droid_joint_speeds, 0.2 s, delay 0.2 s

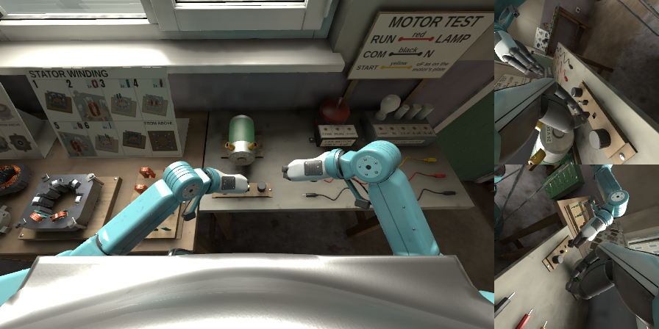R joints 3 22 -14 126 47 -79 -69, 373 -135 911, 42 1 -91, -1 100 0, 5, tips 15 33 124, 16 61 125, 6 44 75. L joints 11 22 -43 111 32 -57 -53, 372 35 836, 43 0 -90, -1 100 0, 0, tips 15 -38 123, 16 -56 124, 6 -44 63. Torso joints 377. Base. Head 0 60. Camera 112 0 1417, 50 0 -87, 0 -100 0

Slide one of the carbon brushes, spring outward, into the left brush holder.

[0.00, 0.00, 0.00, 0.00, -0.01, 0.00, 0.00, 0.95, 0.000, 0.000, 0.000, 0.000, 0.000, 0.000, 0.000, 0.000, 0.000, 0.01, 0.15, 0.12, 0.23, 0.29, 0.00, 0.02, 1.00, 0.000, 0.000, 0.000, 0.000, 0.000, 0.000, 0.000, 0.000, 0.000, 0.000, 0.000, 0.000, 0.00, 0.00, 0.00]
